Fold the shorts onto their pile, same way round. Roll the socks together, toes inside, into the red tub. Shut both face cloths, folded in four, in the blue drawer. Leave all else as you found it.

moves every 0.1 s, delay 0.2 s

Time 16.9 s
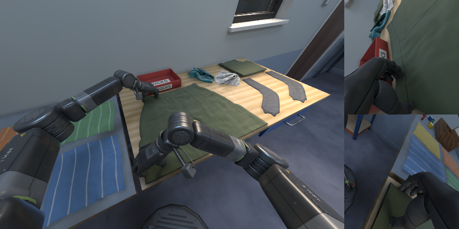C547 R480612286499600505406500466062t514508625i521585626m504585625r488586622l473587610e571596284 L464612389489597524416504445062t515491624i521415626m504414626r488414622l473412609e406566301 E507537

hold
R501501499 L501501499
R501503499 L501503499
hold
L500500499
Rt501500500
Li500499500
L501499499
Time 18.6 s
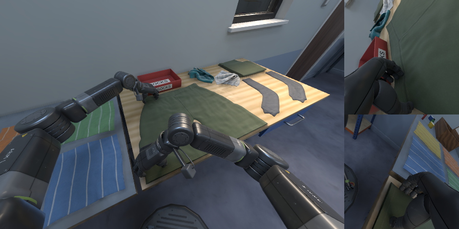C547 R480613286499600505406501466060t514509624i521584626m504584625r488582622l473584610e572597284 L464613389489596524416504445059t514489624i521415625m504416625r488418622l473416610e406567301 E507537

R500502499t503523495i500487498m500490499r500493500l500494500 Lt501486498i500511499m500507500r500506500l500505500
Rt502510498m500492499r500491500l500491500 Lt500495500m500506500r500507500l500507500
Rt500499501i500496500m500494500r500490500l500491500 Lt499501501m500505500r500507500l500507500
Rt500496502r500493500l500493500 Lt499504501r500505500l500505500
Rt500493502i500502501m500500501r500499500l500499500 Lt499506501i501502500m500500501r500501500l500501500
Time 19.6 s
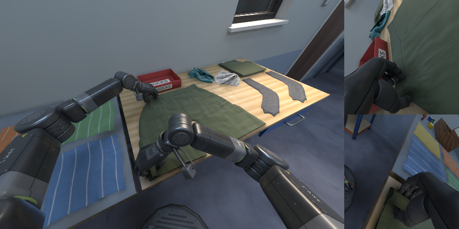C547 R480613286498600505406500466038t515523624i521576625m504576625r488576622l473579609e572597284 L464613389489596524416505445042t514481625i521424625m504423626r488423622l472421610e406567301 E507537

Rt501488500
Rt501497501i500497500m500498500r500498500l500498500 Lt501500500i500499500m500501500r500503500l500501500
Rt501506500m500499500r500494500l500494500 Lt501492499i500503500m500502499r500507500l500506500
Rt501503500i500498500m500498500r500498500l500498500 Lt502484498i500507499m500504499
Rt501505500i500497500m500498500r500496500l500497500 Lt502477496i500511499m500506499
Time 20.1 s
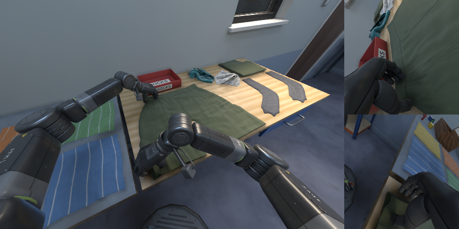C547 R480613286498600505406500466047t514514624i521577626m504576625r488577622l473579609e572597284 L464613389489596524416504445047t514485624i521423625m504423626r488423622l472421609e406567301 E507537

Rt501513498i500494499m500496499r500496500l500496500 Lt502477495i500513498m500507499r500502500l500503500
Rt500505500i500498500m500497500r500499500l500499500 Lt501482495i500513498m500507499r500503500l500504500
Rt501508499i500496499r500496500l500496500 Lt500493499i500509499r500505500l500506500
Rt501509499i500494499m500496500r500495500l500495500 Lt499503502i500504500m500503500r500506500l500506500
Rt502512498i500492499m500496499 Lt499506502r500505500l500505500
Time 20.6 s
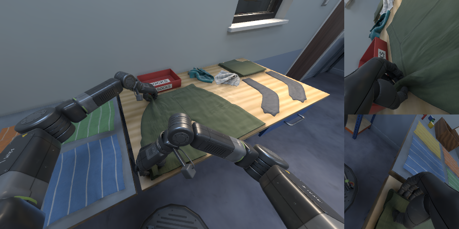C547 R480613286499600505406500466035t514522624i521571625m504573625r488572622l472574609e572597284 L464613389489596524416504445010t517458619i520435624m504432624r488430622l472428610e406567301 E507537

Rt502520495i500489498m500493498r500496500l500496500 Lt499507502i500500501r500502500l500501500
Rt502517495i500490498m500493498r500496500l500497500 Lt499510502i501497501m500498501r500497500l500497500
Rt501508498i500495499m500495499r500496500l500496500 Lt499512503i501495501m500497501r500494500l500494500
Rt500499501i500499500m500498500r500495500l500495500 Lt499511502i501494501m500497501
Rt500495503i500501501m500499501 Lt500508501i500494501
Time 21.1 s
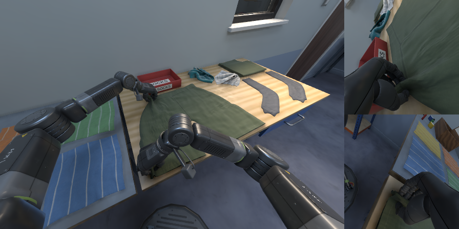C547 R480614286498600505406500466008t516539620i521560623m504565623r488565622l472567609e572597284 L464613389489596524416504445020t516468623i521435625m504433625r488434622l472432610e406567301 E507537

Rt500495502m500500501r500497500l500497500 Lt500501500i500498501m500502500r500502500l500502500
Rt500494502i500502501m500501501r500500499l500501500 Lt501494500i500500501m500501500r500506500l500506500
Rt500492502i500504501m500503501r500504500l500505500 Lt501487498i500503500m500502500
Rt500491503i500506501m500503501r500507500l500507500 Lt502481496i500506499m500503499
Rt500494502i500503501m500501501r500502500l500502500 Lt501481494i500509497m500505498r500503500l500502500
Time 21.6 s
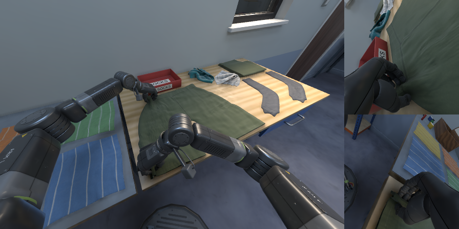C547 R480613286498600505406500466012t515535622i521561624m504564624r488561622l472563609e572597284 L464613389489596524416504445026t515474624i521433625m504432625r488433622l472432610e406567301 E507537

Rl500499500 Lt501485495i500509498m500505499l500502500
Rt500501500i500497499r500494500l500494500 Lt500493497r500503500l500503500
Rt501506499i500495499m500497499 Lt500498499i500504499
Rt501508498i500494498 Lt500496499i500506499m500502500r500502500l500502500
Rt502516495i500491498m500495498 Lt500492497i500507498m500503499r500502500
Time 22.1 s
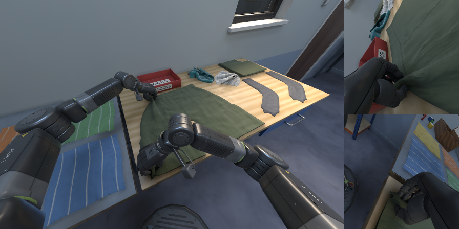C547 R480613286498600505406500466017t515533623i521564625m504566625r488562622l472564609e572597284 L464613389489596524416504445005t517457620i521438624m504436624r488438622l472436610e406567301 E507537

Rt503524489i499487495m500493497r500499500 Lt501487495i500510497m500504498l500501500
Rt504528486i499485494m500491497r500499500l500499500 Lt502478489i499515494m500507497r500502500l500502500
Rt504525487i499484494m500492497r500498500l500498500 Lt503477488i499516494m500508497
Lt503476487i499518494
Rt505524487i500482493m501492497r500497500l501498500 Lt503475486i500518493m500508498r500501500
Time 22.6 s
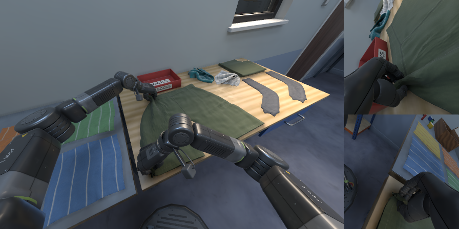C547 R480613286498600505406500466000t515544620i520559624m504560623r488560622l472562609e572597284 L464613389489596524416504445002t517456620i521439624m504439623r488440622l472438610e406567301 E507537

Rt505525487i500481493l501498500 Li500519493r500502500l500501500
Ri500481492m501492497r500497500l500498500 Lt503474485i499520492m501509497l500502500
Rt504525486i499480492m500491497l500498500 Lt503473485r500502500
Rt504526486r500498499l500498500 Ll500502500
Ri497480492m500490497r500498499l500498500 Li500521492m500509497
R501502499t504526485i497479491l500498500 Lr500501500
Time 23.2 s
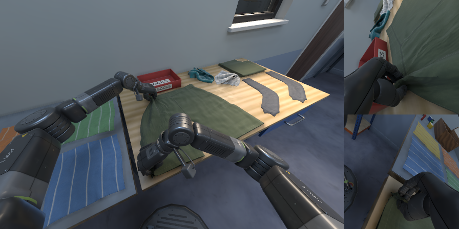C547 R480613287498600505406499466000t516546620i522559625m504559624r487556622l472558609e572597284 L464613389489596524416504446001t516455621i519439625m504440624r488443622l472441610e406567301 E507537

Rt505527485m501490496r500498500l500498500 Lr500502500
Ri502477491m501490496r500498500 Lt505472484i502522491m501509496l500501500
Rr500498500
Rr500498500l500499500 Lm501510496
Rt506528484i501477490m501489495r500498500
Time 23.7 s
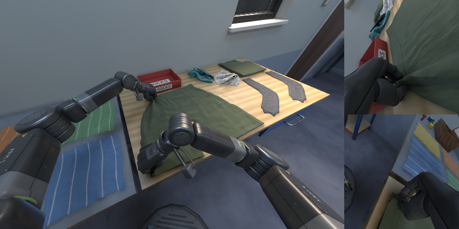C547 R480613287498600505406499466000t513546621i518559625m504558625r487554622l472555609e572597284 L464613389489596524416505445000t517455621i522439625m504441624r488444622l472442610e406567301 E507537

Rl500499500 Li494521492r500501499l500501500
Rt506528484i500477490
Lt501471484
Rr500498499l500499500 Lt501470483i494521491m500510496r500501500l500501500
Rt507528484i499478490
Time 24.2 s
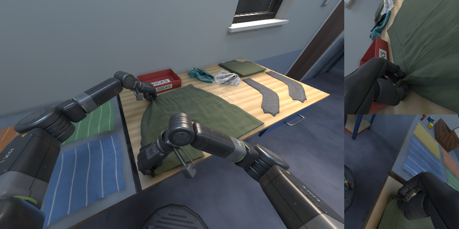C547 R480613287498600505406499466000t514546621i521557625m505558625r487553622l472554609e572597284 L464612389490596524416505445000t519456621i526440625m504442624r488446621l472444610e406567301 E507537

Li495522491
Rm500488495 Li499523490
Li501524490
Lr500501500
Ri497478490
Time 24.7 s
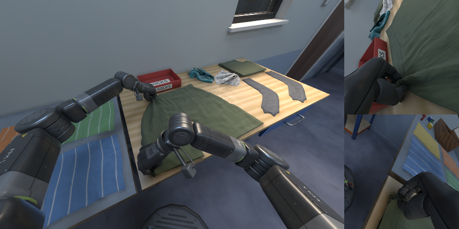C547 R480613287497600505406499466000t514547621i523557625m504558625r487553622l472553609e572597284 L464613389489596524416504446000t515455621i517439625m503442625r488446621l472444610e406567301 E507537

Lm501511495l500501500
hold
Rt507528484i499477490l500499500
Rm502488494r501498500
hold
R502496500t508529483m502487494 L501501498e500496501
R504487501 L501497498
R506479502i499476489 L501493498
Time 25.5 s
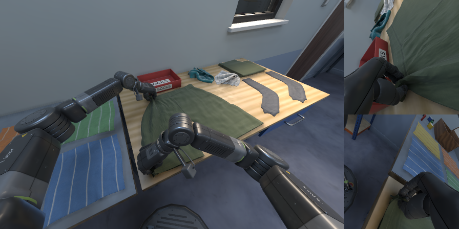C547 R480613286498600505406499466000t512547621i520557626m503558625r488552622l472552609e572597284 L464613389489596524416505445000t517455621i520439626m504442625r488447622l472445610e406567301 E507537

R507475502r500498500 L502490498
R508475502 L503488499
R508476503 L503488499
R509477504 L503489499
R510477504 L503490500
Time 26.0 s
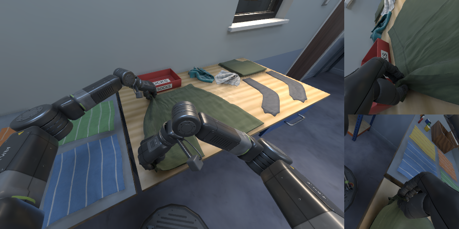C547 R483602288498600505406500466000t513548621i522557626m503557626r488550622l472552609e572592287 L465609389489596524416504445000t517455621i521439626m504442625r488447621l472445610e406565301 E507537

R511478504 L504491500500500501500
R512478505499500501500 L504491500500500502500
R513478506499500502500 L504491500500500502500
R514478506499500503500 L504491500500500502500
R515479506499500503500 L504491500500500502500
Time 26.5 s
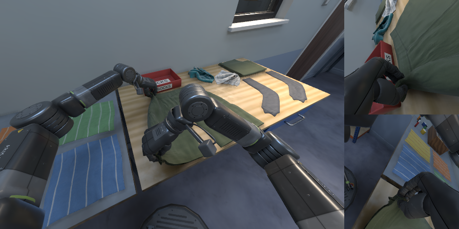C547 R488591290497600504406499466000t513548621i522557626m503557626r488550622l472552609e574585289 L466605389487596524416502445000t517455621i521439626m504442625r488447621l472445610e407562302 E507537

R516479507499500503500 L505491501500500502500
R517479508l500499500 L505491501500500502500
R519479508499500502500 L506492501500500502500
R520479508499500503500 L506492501500500502500
R521480508499500503500 L506492501500500503500
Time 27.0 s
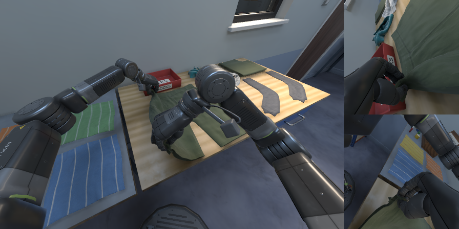C547 R496580294493600503406494466000t513548621i522557626m503557626r488550622l472552609e579581289 L468601390484596523416500445000t517455621i521439626m504442625r488447621l472445610e410560304 E507537

R521480509499500502500 L507492501
R522480510499500502500 L507492501500500502500
R523481511499500503500 L507493501500500502500
R524481511 L507493502500500502500
R518486507500500502500 L505495501500500502500
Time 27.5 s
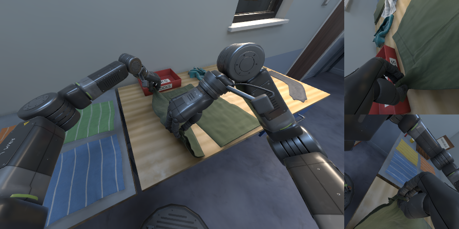C547 R506570299488599501407489466000t513548621i522557626m503557626r488550622l472551609e585577289 L471597391481595523416496445000t517455622i521439626m504442625r488447621l472445610e413558306 E507537

R509493502
hold
R499499499 L500499499
hold
hold
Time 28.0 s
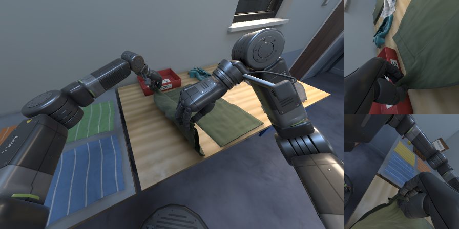C547 R512566302485599500407486466000t513548621i522557626m503557626r488550622l472551609e589575288 L472596392479595523416495445000t517455622i521439626m504442625r488447621l472445610e416556307 E507537

hold
hold
L501499499
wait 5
B503496500
B509486500
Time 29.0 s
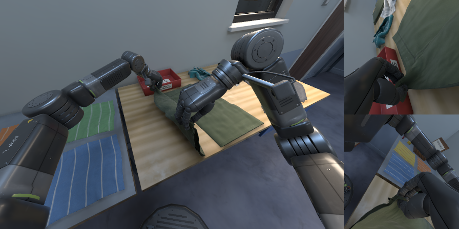C547 R512566302485599500407486466000t513548621i522557626m503557626r488550622l472551609e588575288 L472596392479595523416495445000t517455622i521439626m504442625r488447621l472445610e416556307 E507537

B516474500
B523463500
B529455499
B532450499
B531450499
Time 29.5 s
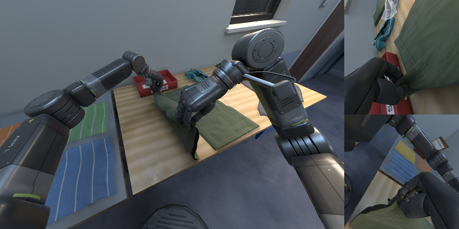C547 R513566303485599500407486466000t513548621i522557626m503557626r488550622l472551609e593575289 L474596392479595523416495446000t517455622i521439626m504442625r488447621l472445610e421556309 E507537

B530452500
B527458500
B521467500
B514477499
B506490500
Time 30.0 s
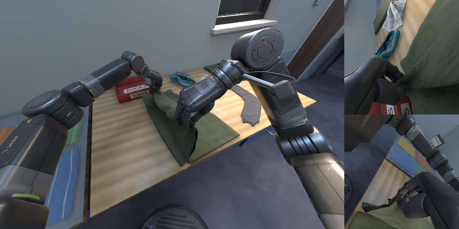C547 R511566302485599500407486466000t513548621i522557626m503557626r488550622l472551609e588575288 L472596392479595523416494445000t517455622i521439626m504442625r488447621l472445610e415556306 E507537

hold
hold
hold
hold
hold
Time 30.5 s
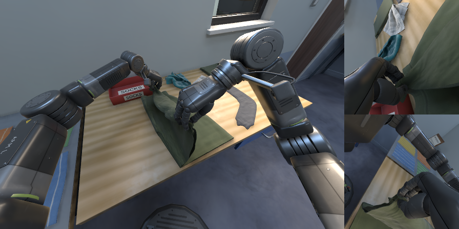C547 R511566302485599501407486466000t513548621i522557626m503557626r488550622l472551609e588575288 L472596392479595523416495445000t517455622i521439626m504442625r488447621l472445610e416556307 E507537

hold
hold
hold
hold
L501499499
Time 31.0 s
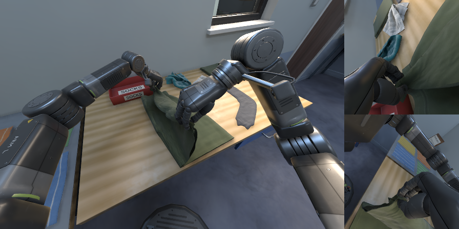C547 R512566302485599500407486466000t513548621i522557626m503557626r488550622l472551609e588575288 L472596392479595523416495446000t517455622i521439626m504442625r488447621l472445610e416556307 E507537

hold
R504501501500500501500
R513506505499500503500 L501501499500500502500
R522510508498500505500 L503502500500500504500
R526513509498500505500 L504503500500500504500
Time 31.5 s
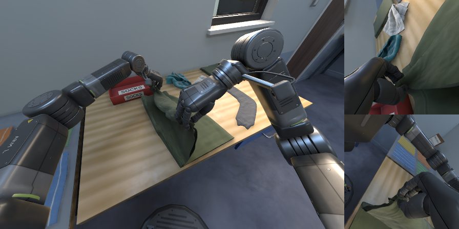C547 R512566303485599500407486466000t513548621i522557626m503557626r488550622l472551609e589575288 L473596392479595523416495445000t517455622i521439626m504442625r488447621l472445610e416556307 E507537

R526514509498500505500 L504502500500500504500
R524514509498500505500 L503503499500500504500
R522514509498500506500 L502503500500500504500
R521515509499499505500 L502504500500500504500
R521517509498500505500 L503504501500500504500
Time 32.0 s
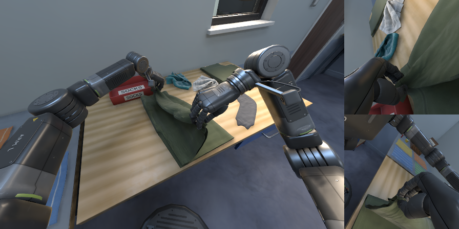C547 R523573307476597497409476467000t513548621i522557626m503557626r488550622l472551609e596583280 L474598392473593523417489446000t517455622i521439626m504442625r488447621l472445610e419556308 E507537

R520517508498500505500 L503504500500500504500
R519518508498500505500 L502504500499500504500
R518518508499500505500 L502504500499500504500
R517519507498500505500 L503504501499501504500
R517519507498500505500 L503504501498501505500
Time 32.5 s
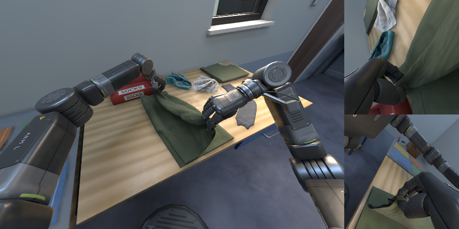C547 R534583313466594493412465468000t513548621i522557626m503557626r488550622l472551609e601591272 L475601393465591522418482446000t517455622i521439626m504442625r488447621l472445610e424556309 E507537

R517520507498500505500 L503504501498500505500t503470482
R516521506498500505500 L503504501498500505500
R515523506498500506500 L503505501499500505500
R514524506498500506500 L503505501499500505500
R514524506498500505500 L502505501498500504500
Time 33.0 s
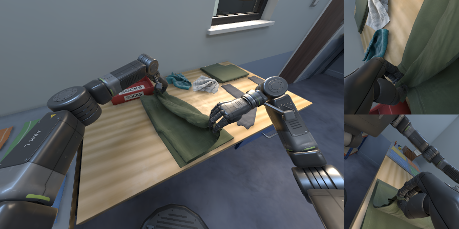C547 R542593316458590490415457469000t513548621i522557626m503557626r488550622l472551609e602595268 L476604394459589519419474447000t517455622i521439626m504442625r488447621l472445610e430556311 E507537

R513525505498500505500 L502505501498500504500
R511521504499500504500 L502505501499500504500
R506512502
hold
hold
